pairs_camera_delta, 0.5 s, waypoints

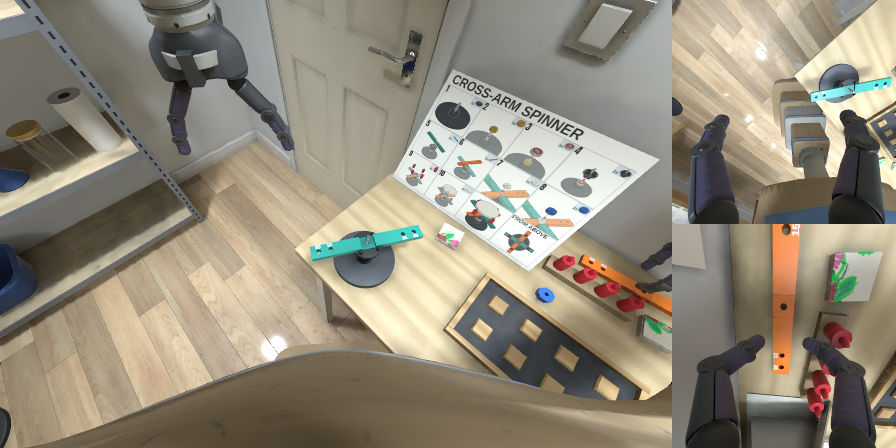R 669 109 555, 0 54 84, -66 63 -40, 44, tips 0 -31 146, 0 30 146. L -144 -115 370, 0 54 84, 100 -5 3, 126, tips 0 75 146, 0 -74 147. Base. Camera 588, 0 -54 -84

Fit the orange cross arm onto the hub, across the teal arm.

R: position x=+0 y=+22 z=+38 rotation rx=+0.4 ry=+0.0 rz=+0.0 grip=-1 index index_x=+0 index_y=+0 index_z=+0 | L: position x=+0 y=+0 z=+0 | base forward=+0 left=+0 turn_left=+0.0
